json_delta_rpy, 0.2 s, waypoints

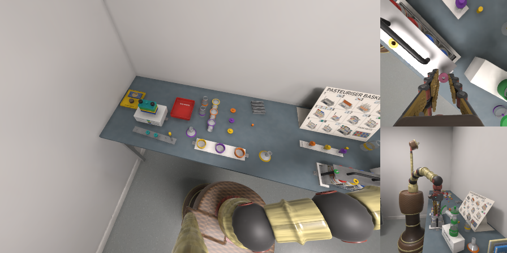R 428 -739 138, 0 0 -100, 77 -64 0, 22. Base. Camera 38 200 894, 45 15 -88, 30 -95 -1

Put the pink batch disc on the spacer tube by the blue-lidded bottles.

{"arm": {"position": {"x": -0.3, "y": 0.2, "z": -4.1}, "rotation": {"roll": 0.2, "pitch": -0.4, "yaw": 0.0}, "grip": 0.13}, "base": {"forward": 0.0, "left": -0.1, "turn_left": 0.0}}
